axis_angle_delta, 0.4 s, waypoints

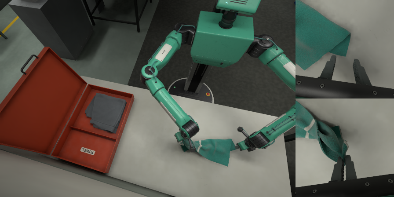R 704 -95 984, 0 -1 -100, 61 -79 1, 6. L 628 300 870, -1 0 -100, -60 80 1, 40. Base. Camera 947 -213 1944, -42 -15 -89, -26 96 -4

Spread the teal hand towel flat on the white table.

right position: 0.0 0.0 0.0; rotation: 0.08 0.01 -1.00 0.1; gripper: 0.5
left position: 0.1 0.0 -0.6; rotation: -0.55 -0.76 -0.35 1.2
base: 0.0 0.0 0.0
